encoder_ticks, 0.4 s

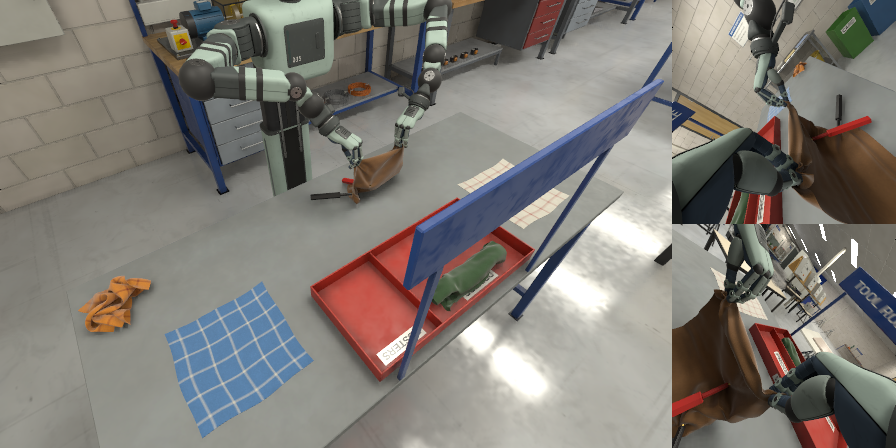R joints 94 44 78 118 43 32 -55, 505 -76 175, 13 11 -99, 87 46 16, 0, tips 12 34 104, 18 43 106, 4 43 106, -11 38 102. L joints 103 47 61 103 23 -15 -98, 503 102 171, 5 -16 -99, -33 93 -17, 0, tips 13 -31 105, 18 -42 105, 6 -41 106, -10 -38 102. Torso joints 837. Base. Camera 1162 -584 770, -58 39 -72, 57 82 -1
3116,2545,2935,3391,2533,2411,1422,0,12,34,104,18,43,106,4,43,106,-11,38,102,3222,2586,2740,3218,2305,1877,933,0,13,-31,105,18,-42,105,6,-41,106,-10,-38,102,837,0,0,2048

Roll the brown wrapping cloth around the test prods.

3086,2505,2914,3336,2515,2446,1439,0,16,60,90,16,26,98,4,35,101,-11,38,102,3185,2552,2727,3165,2280,1887,925,0,16,-64,89,16,-25,97,4,-31,100,-10,-39,102,837,0,0,2048
